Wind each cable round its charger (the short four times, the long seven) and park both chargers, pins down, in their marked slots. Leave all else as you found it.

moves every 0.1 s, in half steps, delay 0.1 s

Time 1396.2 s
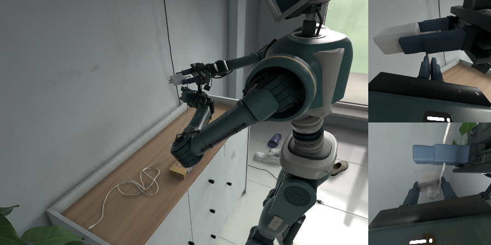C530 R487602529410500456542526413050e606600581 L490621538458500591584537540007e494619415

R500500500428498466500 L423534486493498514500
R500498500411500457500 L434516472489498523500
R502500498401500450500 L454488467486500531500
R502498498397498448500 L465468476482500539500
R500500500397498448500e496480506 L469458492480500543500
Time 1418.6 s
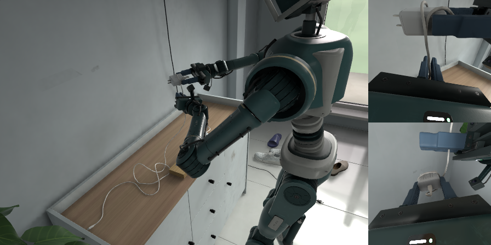C530 R487602529410500456543522413050e606600581 L485626533458500591589521541008e499625409

R500498500422498460500 L511504511
R500498500407500453500 L500500504500500500500
R500500500399500450500 L492496500495500512500
R500500500401500450500 L486494499491500521500
R500498500401500450500e494482504 L484490499487500525500
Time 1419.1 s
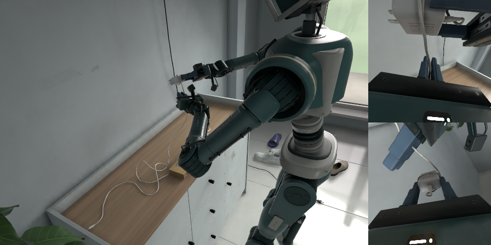C530 R487602529411500455536441428050e606599582 L485626535458500591588521541008e499626410

R500498500399500450500 L482490501487500525500
R500498500397500450500 L482490501489500525500
R500498500397500448500 L484492499489498525500
R500498500399500450500 L488494499491498521500
R500498500401500450500 L492496500493500514500
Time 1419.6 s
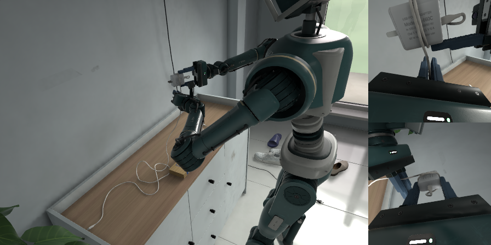C530 R487602529411499455490403521050e604592584 L480623535457500590580547538008e494619411

R500500500401500450500
R500500500401502450500 L498498500
R500500500409506453500e496494500 L500500500500500500500
R500498500422510460500
R500498502424510462500 L500500500
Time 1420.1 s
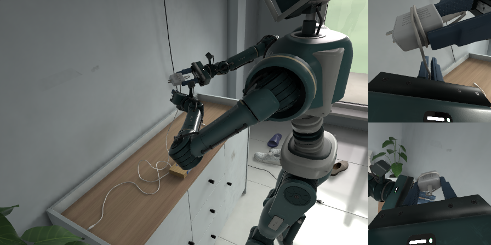C530 R487602529409501458462457582050e603589584 L480623535457500590578550537008e493618411

R500500500412508459500
R500500500401504456500
R500500498397500456500
R500498500395496456500
R500498500395494456500
